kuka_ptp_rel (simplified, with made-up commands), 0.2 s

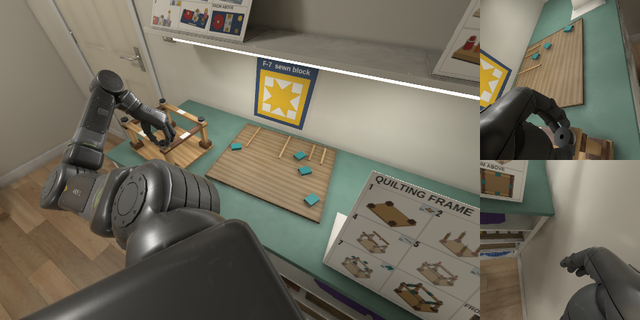R joints 119 101 -112 137 -105 82 -133, 277 -376 204, -25 4 -97, 95 -16 -26, 96, tips 15 -12 123, 21 106 124, 4 106 125, -13 107 122, -28 104 102. L joints -53 43 91 81 96 -107 -78, 29 662 172, 1 0 -100, -89 46 0, 20, tips 16 -29 124, 24 -63 125, 6 -65 125, -10 -42 56, -22 -41 51. Torso joints 365. Base. Head 62 46. Camera 26 72 619, 33 62 -72, 88 -47 0

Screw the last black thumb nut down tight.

R: PTP_REL {A1 0.00, A2 0.05, A3 0.01, A4 0.01, A5 0.00, A6 0.00, A7 -0.04}
L: PTP_REL {A1 1.24, A2 -4.59, A3 1.59, A4 6.70, A5 -3.78, A6 6.32, A7 13.65}
L: GRIP(20.6)
L: SET_thumb({thumb_x 0.9, thumb_y 9.0, thumb_z 2.1})
L: SET_index({index_x 0.6, index_y -5.5, index_z 1.4})
L: SET_middle({middle_x 0.1, middle_y -5.0, middle_z 1.5})
L: SET_ring({ring_x 0.1, ring_y 1.0, ring_z -0.1})
L: SET_little({little_x -0.3, little_y 0.1, little_z 1.2})
